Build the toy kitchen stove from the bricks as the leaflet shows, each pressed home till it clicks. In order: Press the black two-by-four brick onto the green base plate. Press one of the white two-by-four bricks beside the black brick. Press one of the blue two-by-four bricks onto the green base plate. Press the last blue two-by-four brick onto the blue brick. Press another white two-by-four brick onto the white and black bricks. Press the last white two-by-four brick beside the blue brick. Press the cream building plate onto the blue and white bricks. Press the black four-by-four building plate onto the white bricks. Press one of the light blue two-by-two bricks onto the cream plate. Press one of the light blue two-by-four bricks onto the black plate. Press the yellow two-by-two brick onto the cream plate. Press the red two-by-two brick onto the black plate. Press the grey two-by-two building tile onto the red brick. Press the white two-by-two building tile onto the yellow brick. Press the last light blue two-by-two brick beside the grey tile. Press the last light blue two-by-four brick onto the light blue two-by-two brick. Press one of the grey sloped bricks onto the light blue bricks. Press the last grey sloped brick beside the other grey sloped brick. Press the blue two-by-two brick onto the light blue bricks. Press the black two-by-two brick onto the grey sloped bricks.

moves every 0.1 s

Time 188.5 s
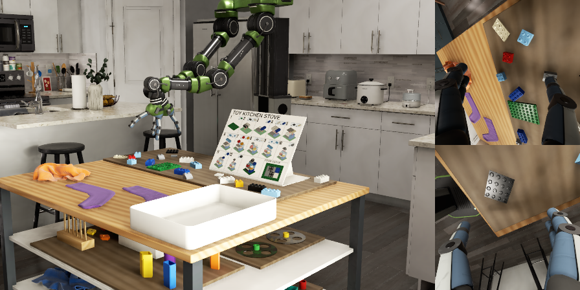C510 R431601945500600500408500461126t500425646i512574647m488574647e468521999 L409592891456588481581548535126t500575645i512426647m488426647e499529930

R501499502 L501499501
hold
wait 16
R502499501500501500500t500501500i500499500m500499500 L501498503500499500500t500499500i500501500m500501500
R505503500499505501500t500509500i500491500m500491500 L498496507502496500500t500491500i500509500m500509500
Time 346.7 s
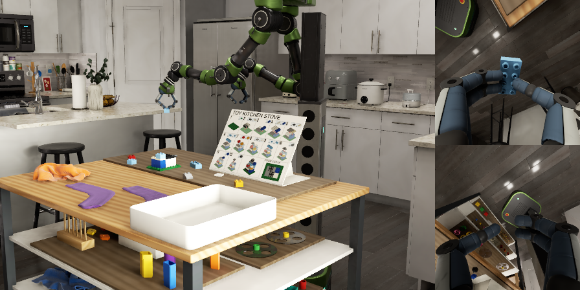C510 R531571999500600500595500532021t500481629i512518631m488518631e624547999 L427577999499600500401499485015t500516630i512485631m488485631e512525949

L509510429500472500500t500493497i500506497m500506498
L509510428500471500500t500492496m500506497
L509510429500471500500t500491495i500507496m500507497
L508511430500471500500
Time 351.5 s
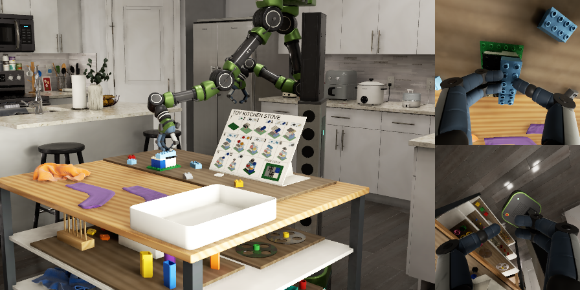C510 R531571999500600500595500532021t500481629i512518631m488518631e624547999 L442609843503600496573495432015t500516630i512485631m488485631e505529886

L503512502t500492496
L503515502i500506497m500506497
L504517502t500490495
L504516502
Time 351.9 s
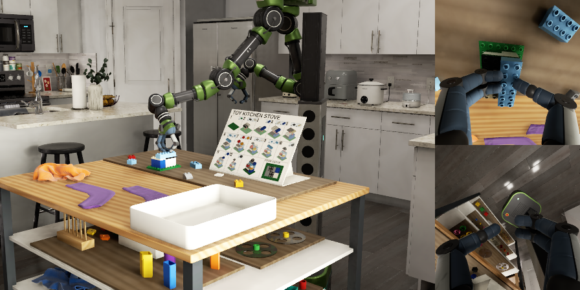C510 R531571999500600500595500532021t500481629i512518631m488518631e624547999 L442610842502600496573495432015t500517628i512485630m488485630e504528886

hold
L504515503m500507498
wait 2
L503509502t500493498i500505499m500505499
L502503502t500498500i500502500m500502500
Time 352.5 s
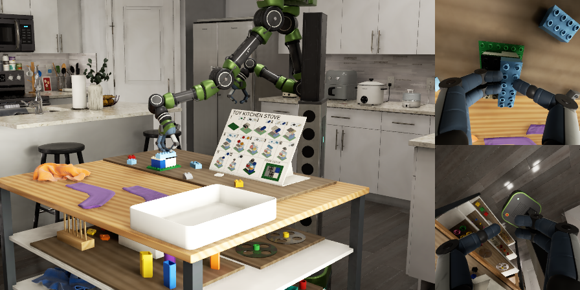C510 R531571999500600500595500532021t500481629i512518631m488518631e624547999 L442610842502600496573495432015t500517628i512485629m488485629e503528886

L501499501t500501500i500499500m500499500
L501496501
L501493501
L501489501
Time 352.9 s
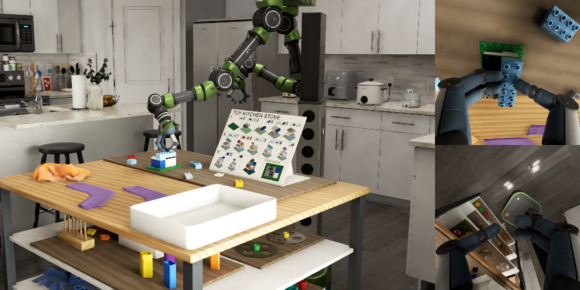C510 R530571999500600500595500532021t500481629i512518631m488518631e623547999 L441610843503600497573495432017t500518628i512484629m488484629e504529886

L502482501
L503476498m500499500
L510474485501502500500t500500501i500499501m500499501
L520475469502504499500t500501501
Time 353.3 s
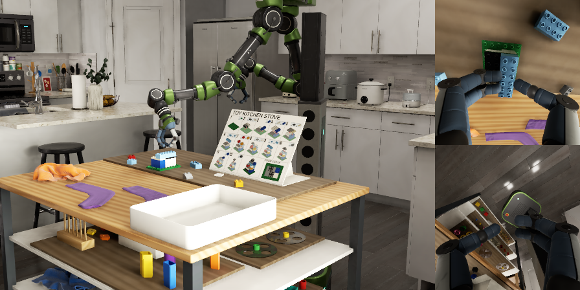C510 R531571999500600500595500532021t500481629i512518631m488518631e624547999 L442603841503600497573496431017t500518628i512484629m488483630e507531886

L530480454503505498500i500498501m500499501
L536484444504506498500t500501501
L539489438505507497500
L540492436506508497500
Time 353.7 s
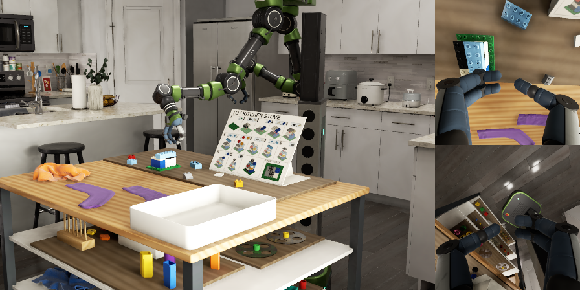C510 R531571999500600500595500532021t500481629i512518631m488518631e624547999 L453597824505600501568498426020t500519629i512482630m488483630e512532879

L541493437506508498500
L542495438506508498500
L544497440505509499500
L547499441504510500500
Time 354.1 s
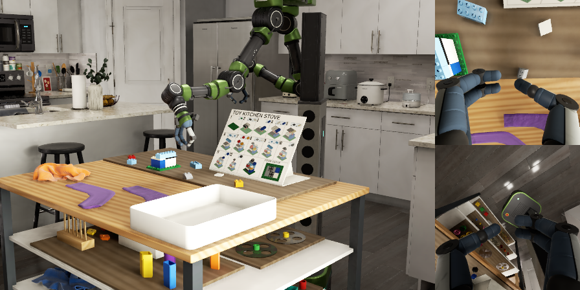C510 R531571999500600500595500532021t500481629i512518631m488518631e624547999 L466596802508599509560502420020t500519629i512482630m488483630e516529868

L549501444503511502500
L552504446502512502500
L554507448502513503500
L555510449502513503500
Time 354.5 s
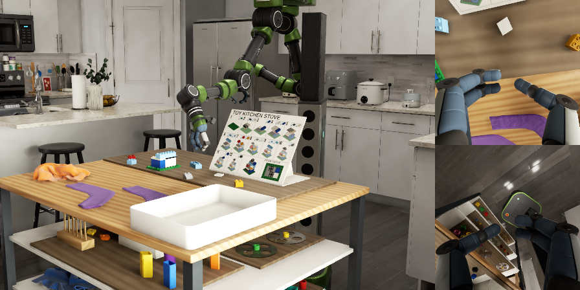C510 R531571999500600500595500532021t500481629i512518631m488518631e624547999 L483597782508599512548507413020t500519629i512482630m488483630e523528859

L555514450503514503500
L555517452504514503500
L556521456502515504500
L557523462498515505500
